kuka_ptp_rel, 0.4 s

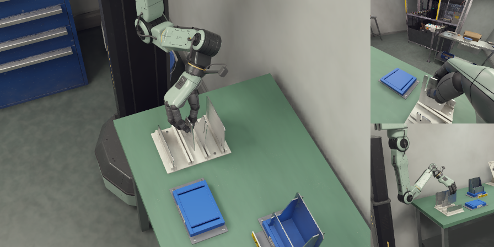R joints -15 -3 129 -42 -102 87, 513 -25 169, 41 5 -91, 15 -99 2, 0, tips 20 48 148, 26 65 150, 6 64 150, -16 59 145. Torso joints 776. Camera 1342 -367 1442, -54 22 -82, 36 93 1

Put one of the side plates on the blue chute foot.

PTP_REL {A1 7.85, A2 2.42, A3 -3.24, A4 11.32, A5 12.61, A6 -16.51}
SET_ring({ring_x 0.0, ring_y -1.3, ring_z -0.3})
